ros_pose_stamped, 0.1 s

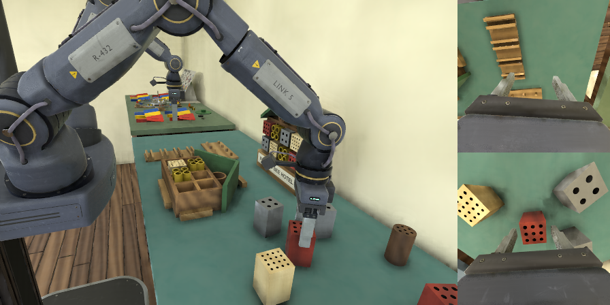R 552 -393 861, 0 1 -100, 49 87 1, 72. L 425 392 938, 0 0 -100, 18 98 0, 80. Base. Camera 223 -758 1201, 36 87 -35, 93 -36 4
right_pose: {position: {x: 0.5521, y: -0.3925, z: 0.8613}, orientation: {x: 0.256, y: 0.967, z: 0.005, w: 0.001}}
right_gripper: {position: 0.0717}
left_pose: {position: {x: 0.4254, y: 0.3922, z: 0.9378}, orientation: {x: -0.090, y: -0.996, z: 0.002, w: 0.000}}
left_gripper: {position: 0.0803}
base: {forward: 0.0000, left: 0.0000, turn_left: 0.000}

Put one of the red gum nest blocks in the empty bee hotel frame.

right_pose: {position: {x: 0.5520, y: -0.3922, z: 0.8577}, orientation: {x: 0.256, y: 0.967, z: 0.004, w: 0.001}}
right_gripper: {position: 0.0417}
left_pose: {position: {x: 0.4251, y: 0.3925, z: 0.9378}, orientation: {x: -0.090, y: -0.996, z: 0.002, w: 0.000}}
